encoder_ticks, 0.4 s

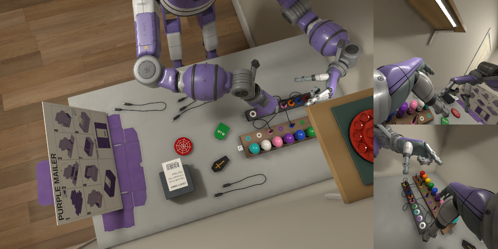R joints 97 21 -76 91 70 -62 35, 520 84 212, -19 18 -97, 79 62 -4, 72, tips 15 -12 123, 15 106 124, 6 44 74, -10 40 66. L joints 48 32 4 80 109 -73 -7, 542 211 271, -9 -94 -32, -91 21 -35, 70, tips 15 13 123, 15 -101 125, 7 -43 74, -10 -41 66. Torso joints 467. Base. Camera 729 -291 1181, -22 8 -97, 32 95 1
3147,2290,1186,3084,2841,1346,2451,72,15,-12,123,15,106,124,6,44,74,-10,40,66,2595,2412,2096,2954,3285,1215,1968,70,15,13,123,15,-101,125,7,-43,74,-10,-41,66,467,0,0,2048

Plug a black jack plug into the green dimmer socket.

3147,2289,1186,3081,2842,1346,2449,72,15,-12,123,15,106,124,6,44,75,-10,40,66,2596,2412,2096,2953,3285,1215,1967,70,15,12,123,15,-105,123,7,-43,74,-10,-41,65,467,5,15,1920
